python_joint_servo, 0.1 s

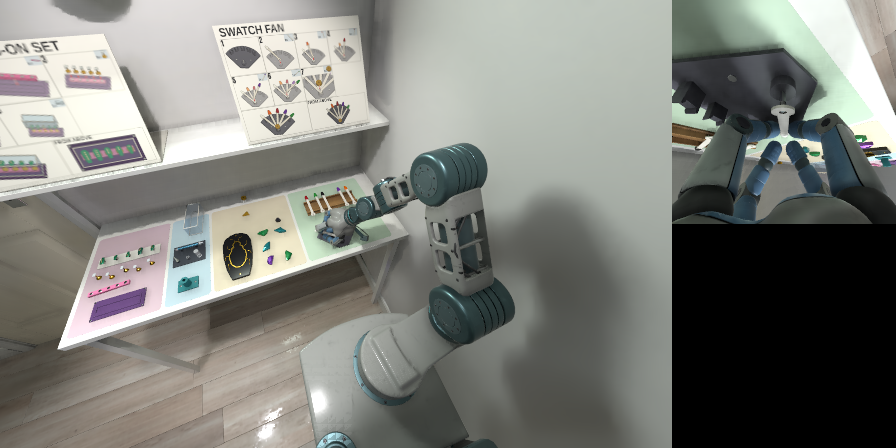R joints 80 -85 34 118 -24 -3 -80, 538 17 34, 43 45 -78, -13 89 44, 18, tips 0 -20 156, 20 0 156, 0 17 155, -17 0 155. Torso joints 539. Base. Camera 13 140 726, 61 -19 -77, -30 -95 0
arm.servo_j([1.396, -1.489, 0.595, 2.054, -0.424, -0.046, -1.400])
arm.gripper.move(0.018)
arm.move_thumb(0.000, -0.020, 0.156)
arm.move_index(0.020, 0.000, 0.156)
arm.move_middle(0.000, 0.017, 0.155)
arm.move_ring(-0.017, 0.000, 0.155)
torso.move(0.539)
base.move(0.000, 0.000, 0.000)

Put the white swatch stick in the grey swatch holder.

arm.gripper.move(0.019)
arm.move_index(0.021, 0.000, 0.156)
arm.move_middle(0.000, 0.018, 0.155)
arm.move_ring(-0.018, 0.000, 0.155)
